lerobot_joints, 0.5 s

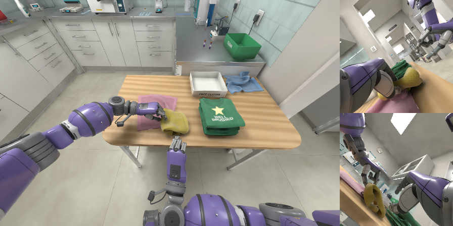R joints 34 24 -87 112 -91 -96 79, 349 -35 873, 86 -26 -43, 46 9 88, 17, tips 15 24 125, 16 70 125, 6 43 75, -10 40 66. L joints 70 38 -64 74 141 -56 -98, 486 29 849, 0 -65 -76, 0 76 -65, 0, tips 15 -37 123, 16 -57 124, 7 -45 63, -10 -43 56. Torso joints 433. Base. Head 0 52. Camera 161 0 1309, 62 0 -78, 0 -100 0
{"right_j1.pos": 34.1, "right_j2.pos": 24.1, "right_j3.pos": -86.8, "right_j4.pos": 112.3, "right_j5.pos": -91.0, "right_j6.pos": -96.2, "right_j7.pos": 78.7, "right_grip.pos": 18, "right_thumb_x.pos": 15.5, "right_thumb_y.pos": 24.3, "right_thumb_z.pos": 124.8, "right_index_x.pos": 15.5, "right_index_y.pos": 70.2, "right_index_z.pos": 125.5, "right_middle_x.pos": 6.3, "right_middle_y.pos": 43.2, "right_middle_z.pos": 74.6, "right_ring_x.pos": -9.8, "right_ring_y.pos": 40.1, "right_ring_z.pos": 66.3, "left_j1.pos": 69.6, "left_j2.pos": 37.5, "left_j3.pos": -64.1, "left_j4.pos": 74.1, "left_j5.pos": 141.2, "left_j6.pos": -56.1, "left_j7.pos": -98.4, "left_grip.pos": 0, "left_thumb_x.pos": 15.4, "left_thumb_y.pos": -37.0, "left_thumb_z.pos": 122.7, "left_index_x.pos": 16.1, "left_index_y.pos": -56.7, "left_index_z.pos": 124.2, "left_middle_x.pos": 6.6, "left_middle_y.pos": -45.0, "left_middle_z.pos": 62.6, "left_ring_x.pos": -9.8, "left_ring_y.pos": -42.7, "left_ring_z.pos": 56.2, "t1.pos": 433.2, "forward.pos": 0.0, "left.pos": 0.0, "turn_left.pos": 0.0, "pan.pos": -0.1, "tilt.pos": 51.7}

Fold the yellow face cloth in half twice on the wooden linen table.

{"right_j1.pos": 34.0, "right_j2.pos": 24.1, "right_j3.pos": -86.9, "right_j4.pos": 112.2, "right_j5.pos": -91.1, "right_j6.pos": -96.3, "right_j7.pos": 78.8, "right_grip.pos": 18, "right_thumb_x.pos": 15.3, "right_thumb_y.pos": 24.0, "right_thumb_z.pos": 124.8, "right_index_x.pos": 15.5, "right_index_y.pos": 69.9, "right_index_z.pos": 125.5, "right_middle_x.pos": 5.7, "right_middle_y.pos": 43.1, "right_middle_z.pos": 74.3, "right_ring_x.pos": -9.8, "right_ring_y.pos": 40.1, "right_ring_z.pos": 65.9, "left_j1.pos": 67.5, "left_j2.pos": 36.4, "left_j3.pos": -61.9, "left_j4.pos": 69.8, "left_j5.pos": 141.7, "left_j6.pos": -59.6, "left_j7.pos": -101.8, "left_grip.pos": 0, "left_thumb_x.pos": 16.3, "left_thumb_y.pos": -43.5, "left_thumb_z.pos": 120.7, "left_index_x.pos": 17.1, "left_index_y.pos": -48.9, "left_index_z.pos": 121.4, "left_middle_x.pos": 6.5, "left_middle_y.pos": -44.3, "left_middle_z.pos": 63.3, "left_ring_x.pos": -9.8, "left_ring_y.pos": -42.2, "left_ring_z.pos": 56.3, "t1.pos": 433.5, "forward.pos": 0.2, "left.pos": 0.0, "turn_left.pos": 0.0, "pan.pos": -0.1, "tilt.pos": 51.7}
